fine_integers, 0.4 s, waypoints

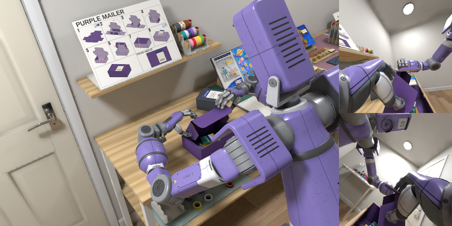R 482 -86 963, -11 81 -58, -16 56 81, 64, tips 15 8 124, 21 87 125, 4 87 125, -12 87 121. L 504 77 945, -22 -74 -63, -32 67 -67, 64, tips 15 -7 124, 21 -86 125, 4 -86 125, -13 -86 122. Base. Camera -370 639 1736, 73 -38 -56, -53 -84 -12
48155,-8609,96280,3066,-27570,-14305,6403,1514,769,12378,2091,8654,12532,383,8690,12518,-1227,8657,12143,50417,7727,94497,2905,-25527,11240,6352,1505,-749,12439,2102,-8650,12528,397,-8553,12539,-1253,-8647,12178,0,0,0

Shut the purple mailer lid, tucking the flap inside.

46224,-8759,93708,5924,-28513,-14492,6136,1400,852,12471,2091,8548,12608,445,8544,12527,-1232,8612,12147,48817,7617,92890,1590,-27810,12180,6166,1485,-890,12444,2115,-8600,12532,402,-8484,12530,-1251,-8662,12179,28,36,0
